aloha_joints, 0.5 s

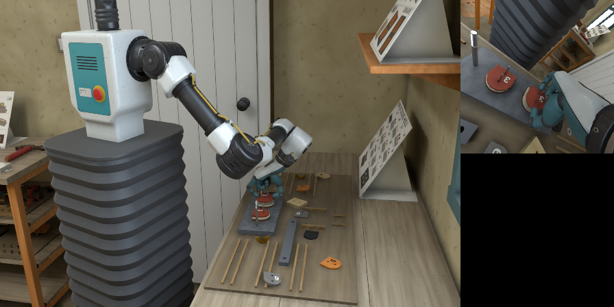R joints -7 45 103 81 -99 -98, 271 -348 852, 0 0 -100, -36 93 0, 28, tips 16 18 107, 16 77 108, 6 46 63, -10 43 56, -22 42 51. Torso joints 440. Base. Camera -931 -1030 1486, 78 53 -32, 55 -83 -4
[-0.124, 0.782, 1.800, 1.406, -1.726, -1.712, 0.30, 0.016, 0.018, 0.107, 0.016, 0.077, 0.108, 0.006, 0.046, 0.063, -0.010, 0.043, 0.056, -0.022, 0.042, 0.051, 0.440, 0.000, 0.000, 0.000]

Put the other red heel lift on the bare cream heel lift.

[-0.118, 0.753, 1.771, 1.374, -1.732, -1.738, 0.14, 0.016, 0.020, 0.106, 0.016, 0.074, 0.107, 0.006, 0.045, 0.064, -0.011, 0.042, 0.056, -0.021, 0.041, 0.051, 0.440, 0.000, 0.000, 0.000]
